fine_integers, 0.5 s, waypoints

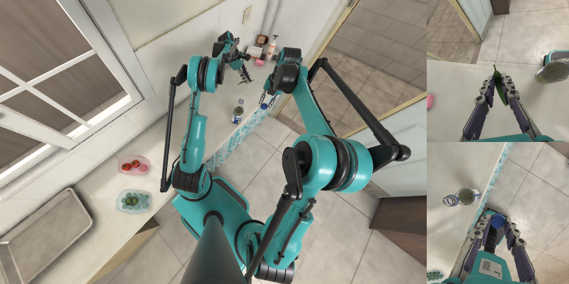R 558 178 278, 0 0 -100, 25 -97 0, 30. L 690 380 228, 27 -54 -79, -93 -35 -9, 16. Camera 20 45 877, 30 28 -91, 68 -73 0
55754,17788,27778,-31146,-3978,5,2988,69027,38013,22800,22139,-15858,8184,1600

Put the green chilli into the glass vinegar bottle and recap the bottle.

55777,17773,27787,-31144,-3983,-7,2050,59088,33752,34074,18132,-11560,14050,1435
